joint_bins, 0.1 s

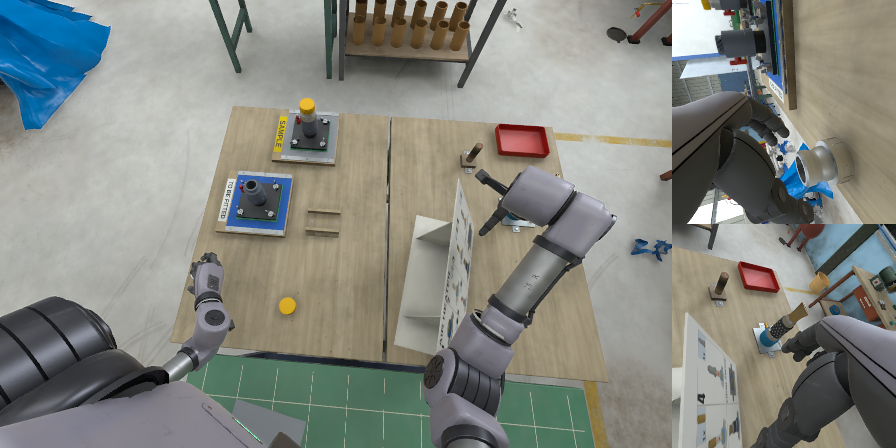R joints 35 -9 87 158 94 -166, 621 -128 317, -13 -4 -99, 94 -33 -11, 96, tips 15 -12 123, 26 105 124, 5 106 125, -16 106 122, -40 102 103. L joints -44 9 88 -80 -52 61, 125 458 71, -21 80 -57, -97 -25 0, 74, tips 15 -2 124, 25 -91 126, 5 -91 125, -11 -40 66, -27 -38 59. Torso joints 656. Base. Camera 206 32 924, 30 21 -93, 57 -82 0

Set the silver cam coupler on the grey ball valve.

128 128 128 128 128 128 255 128 128 128 128 128 128 128 128 128 128 128 128 128 128 128 129 129 125 127 129 131 183 128 126 128 128 130 128 128 131 128 128 128 128 128 128 128 128 128 128 128
